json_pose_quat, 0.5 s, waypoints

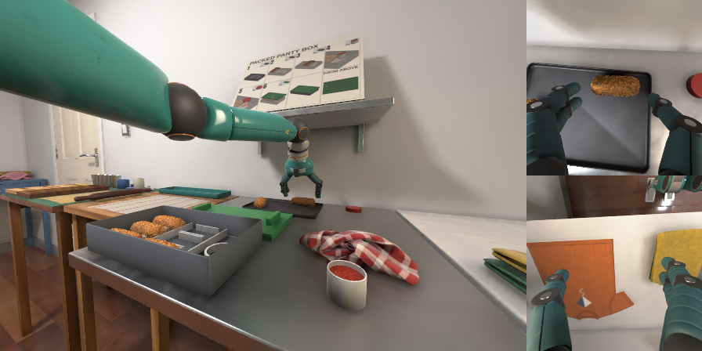R 379 -493 237, 0 0 -100, 0 100 0, 126, tips 0 -75 146, 12 74 147, -12 74 147. L 797 162 56, 55 3 -83, 0 -100 -4, 94, tips 0 56 145, 12 -55 147, -12 -55 147. Base. Head 24 4. Camera 177 37 160, 91 40 -7, 40 -92 0
{"right": {"position": [0.379, -0.493, 0.237], "rotation": [0.000, 0.000, 1.000, 0.000], "gripper": 0.126, "thumb": [0.000, -0.075, 0.146], "index": [0.012, 0.074, 0.147], "middle": [-0.012, 0.074, 0.147]}, "left": {"position": [0.797, 0.162, 0.056], "rotation": [0.018, -0.958, 0.004, -0.287], "gripper": 0.094, "thumb": [0.000, 0.056, 0.145], "index": [0.012, -0.055, 0.147], "middle": [-0.012, -0.055, 0.147]}, "base": [0.000, 0.000, 0.000], "head": [0.415, 0.069]}

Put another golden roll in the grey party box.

{"right": {"position": [0.379, -0.493, 0.236]}, "left": {"position": [0.819, 0.161, 0.027], "rotation": [0.018, -0.958, 0.004, -0.288], "gripper": 0.097, "thumb": [0.000, 0.058, 0.145], "index": [0.012, -0.057, 0.147], "middle": [-0.012, -0.057, 0.147]}}
